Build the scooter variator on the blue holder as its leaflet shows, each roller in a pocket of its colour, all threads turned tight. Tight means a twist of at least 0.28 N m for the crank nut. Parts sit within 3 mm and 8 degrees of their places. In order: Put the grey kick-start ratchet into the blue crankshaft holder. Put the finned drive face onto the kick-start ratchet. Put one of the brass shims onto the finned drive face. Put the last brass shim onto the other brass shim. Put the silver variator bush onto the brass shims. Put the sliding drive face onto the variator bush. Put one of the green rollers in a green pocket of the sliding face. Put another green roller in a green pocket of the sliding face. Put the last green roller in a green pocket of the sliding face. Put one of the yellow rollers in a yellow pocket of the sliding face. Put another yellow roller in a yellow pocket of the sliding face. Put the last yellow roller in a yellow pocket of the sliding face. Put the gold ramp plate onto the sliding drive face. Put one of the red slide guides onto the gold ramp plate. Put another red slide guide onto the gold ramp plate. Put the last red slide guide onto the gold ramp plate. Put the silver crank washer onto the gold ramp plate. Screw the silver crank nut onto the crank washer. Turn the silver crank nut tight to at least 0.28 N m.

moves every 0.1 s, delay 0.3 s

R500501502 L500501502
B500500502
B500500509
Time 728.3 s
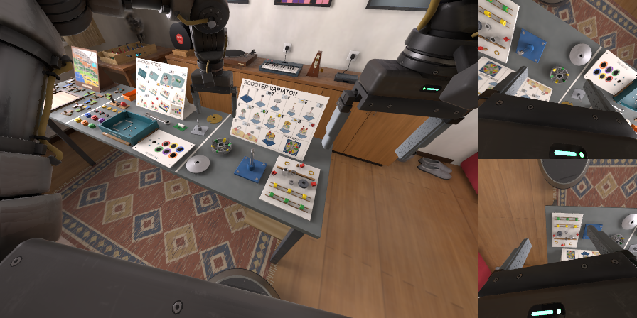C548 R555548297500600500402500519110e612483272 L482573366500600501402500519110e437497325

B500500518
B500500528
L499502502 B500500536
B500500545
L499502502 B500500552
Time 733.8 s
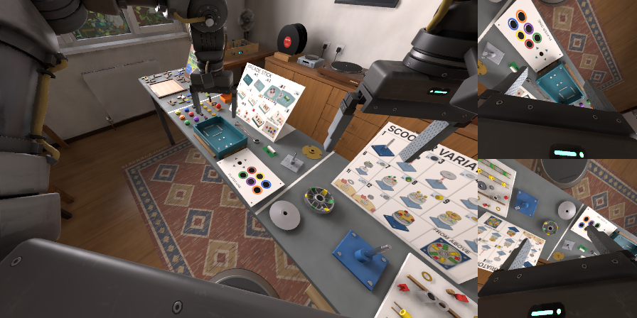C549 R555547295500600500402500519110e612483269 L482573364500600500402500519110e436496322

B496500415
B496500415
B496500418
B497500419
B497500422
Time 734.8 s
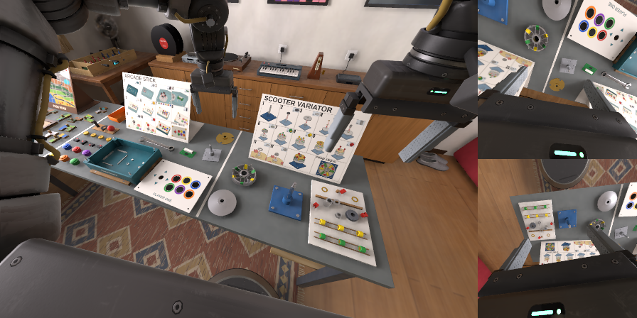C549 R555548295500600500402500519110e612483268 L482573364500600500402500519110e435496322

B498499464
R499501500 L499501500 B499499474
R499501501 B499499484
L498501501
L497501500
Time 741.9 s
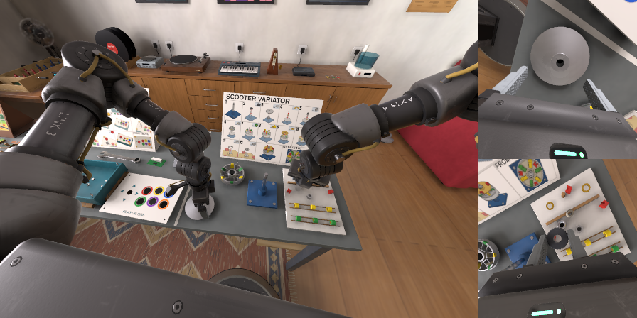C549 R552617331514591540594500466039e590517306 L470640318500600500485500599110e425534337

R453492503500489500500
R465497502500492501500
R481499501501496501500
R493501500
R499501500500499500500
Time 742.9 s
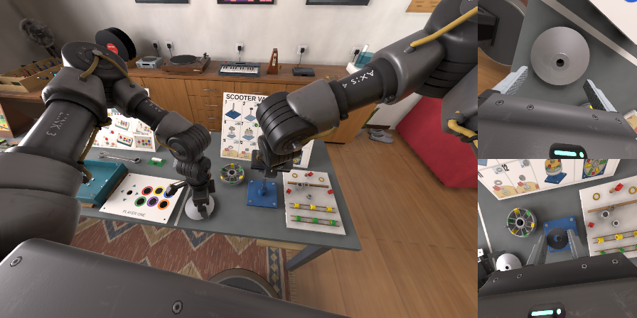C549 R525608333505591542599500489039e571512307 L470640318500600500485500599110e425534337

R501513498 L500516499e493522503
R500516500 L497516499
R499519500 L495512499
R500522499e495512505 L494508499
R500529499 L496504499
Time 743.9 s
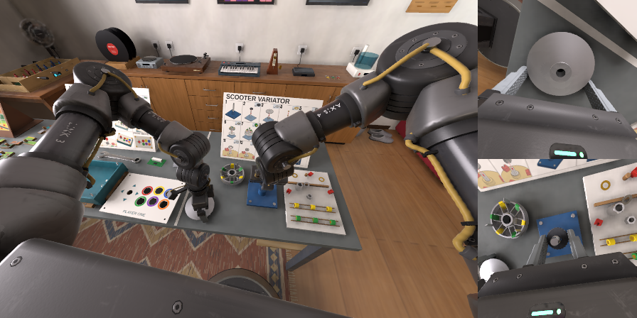C549 R525630332505591542599500489039e568527312 L468646317500600500485500599110e422543338

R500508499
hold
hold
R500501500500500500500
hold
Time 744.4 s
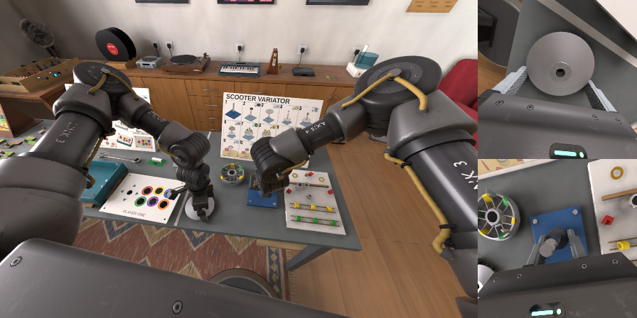C549 R525635332505590542599500489039e567534314 L468646317500600500485500599110e422543338

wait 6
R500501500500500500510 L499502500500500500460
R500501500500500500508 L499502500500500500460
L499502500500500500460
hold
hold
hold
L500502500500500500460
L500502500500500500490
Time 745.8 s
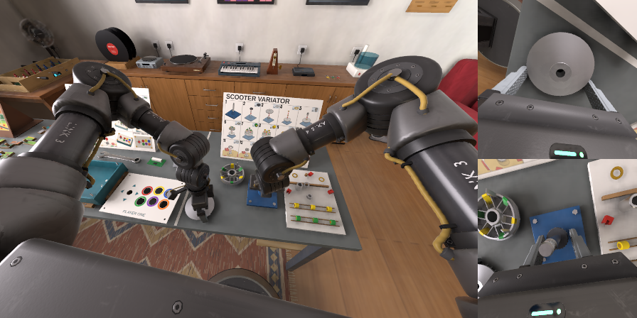C549 R525635332505590542599500489047e567534314 L468646317500600500485500599108e422543338

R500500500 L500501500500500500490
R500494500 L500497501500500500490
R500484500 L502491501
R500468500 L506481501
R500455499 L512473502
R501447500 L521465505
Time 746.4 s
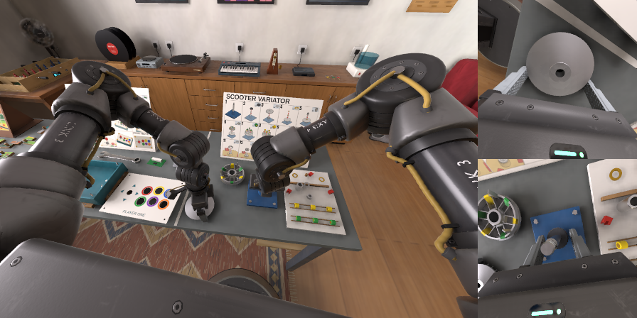C549 R526632332505590542599500489047e568531313 L468645317500600500485500599108e422542337

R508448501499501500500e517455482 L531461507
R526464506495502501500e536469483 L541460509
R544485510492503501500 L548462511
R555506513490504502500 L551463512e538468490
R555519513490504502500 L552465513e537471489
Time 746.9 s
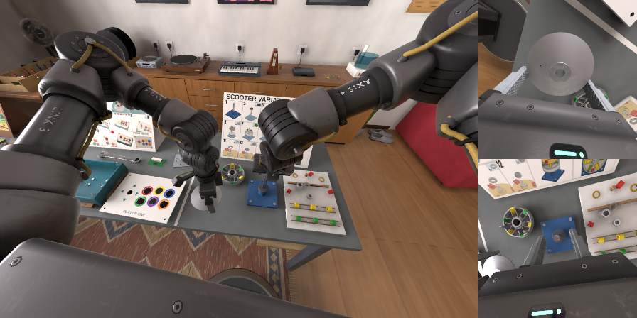C549 R530608333505591540599500488047e578512306 L481627321500600500485500599108e432526336

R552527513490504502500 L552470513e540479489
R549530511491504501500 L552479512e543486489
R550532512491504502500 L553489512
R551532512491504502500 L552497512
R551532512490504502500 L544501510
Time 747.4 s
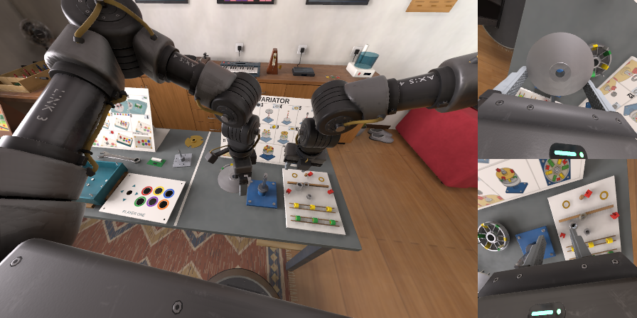C549 R560618340504598521598500480047e603520303 L511609328500600500485500599108e453514331

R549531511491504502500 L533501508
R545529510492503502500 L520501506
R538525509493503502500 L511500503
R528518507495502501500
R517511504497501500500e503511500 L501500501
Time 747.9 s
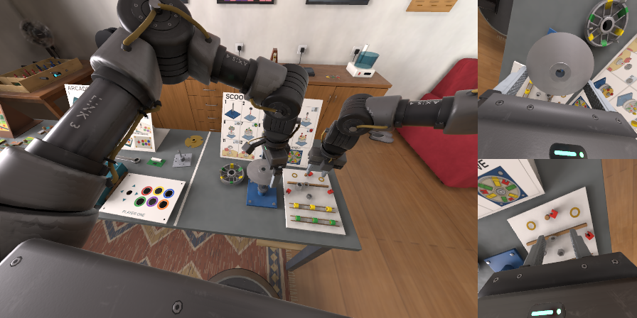C549 R585634346501600504597500474047e616534300 L529609332500600500485500599108e471517327

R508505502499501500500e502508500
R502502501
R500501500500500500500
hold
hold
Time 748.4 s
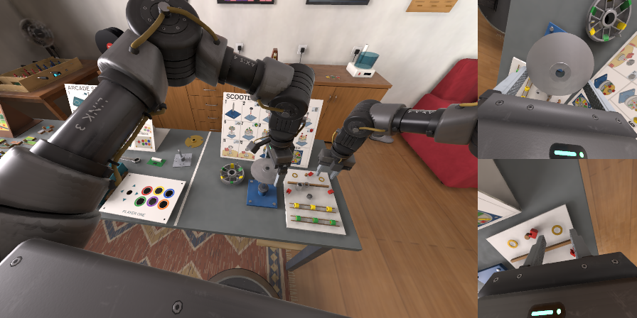C549 R592637348500600500596500472047e618539300 L530609332500600500485500599108e472517327

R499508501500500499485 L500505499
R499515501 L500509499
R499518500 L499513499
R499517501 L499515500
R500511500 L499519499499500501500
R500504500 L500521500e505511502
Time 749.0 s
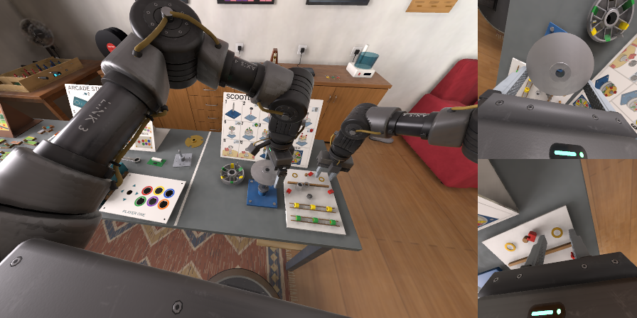C549 R592642348500600500596500472032e617542301 L530612332500600500485500599108e473519327

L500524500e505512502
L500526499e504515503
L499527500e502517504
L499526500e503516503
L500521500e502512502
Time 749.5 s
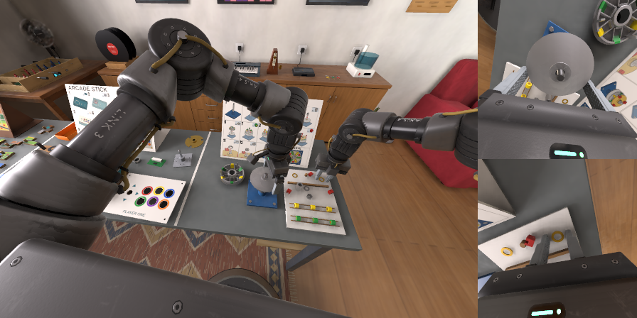C549 R592644348500600500596500472032e616544301 L530625332499600499485501599108e475527329

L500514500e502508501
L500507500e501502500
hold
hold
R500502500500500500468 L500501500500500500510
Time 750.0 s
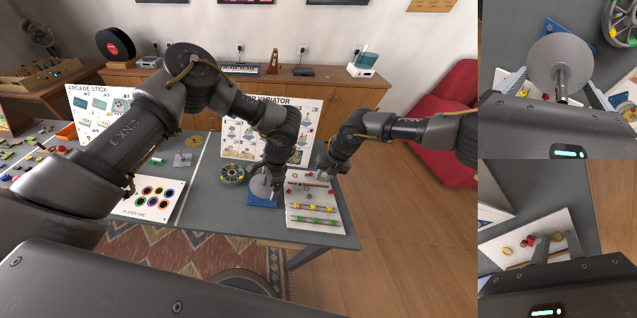C549 R592644348500600500596500472032e616544301 L530633332500600499485501599108e477533330

hold
hold
hold
L500501500
L504499501
R499501500 L508494501
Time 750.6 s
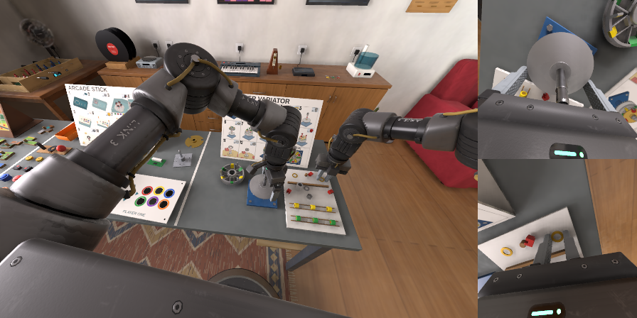C549 R592644348500600500596500472023e616544301 L530633332500600499485501599110e477533330

R499495500 L507479501
R497486499 L501463502
R484477496 L494450504
R468472493 L486449507500501500500e481459494
R456472490 L470466517500502500500
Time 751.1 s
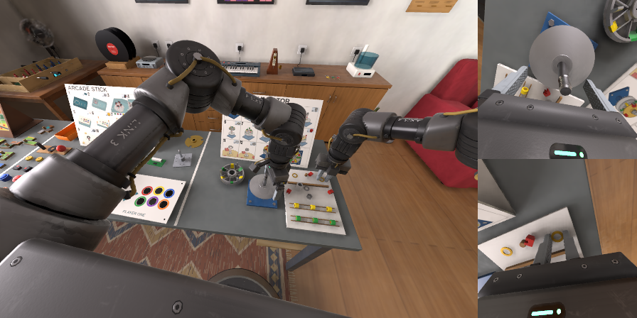C549 R591642348500600500596500472023e616542300 L532624332499600499485501599110e477528328

R450473489499500500500 L453488527500502500500
R446475488 L444504533499502500500
R445475488 L443511534499503500500
R446474487e469479509 L445517533500503500500e455505510
R447473486 L448521530500502500500e460508508
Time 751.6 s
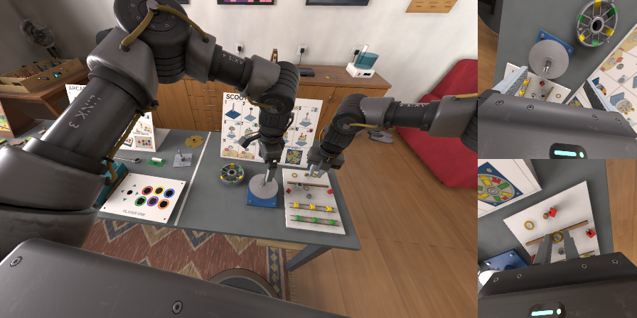C549 R573629344500600501596500472023e609534304 L518609341500600500487500599110e459516331

R447474486 L451523528500502500500e464511507
R448476487e462477506 L455522526501502500500e468511505
R448481488e459476504 L465518520
R452487489e461483503 L478511512500501500500
R465493491 L490505506
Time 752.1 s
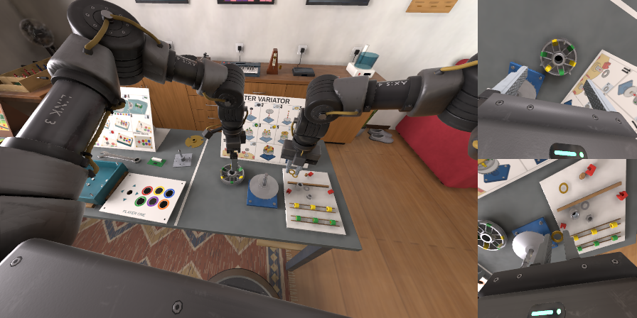C549 R542613335500600500596500472023e591523308 L488620358500600499492501600110e438522335

R479498494
R490500497
L501501500
hold
hold
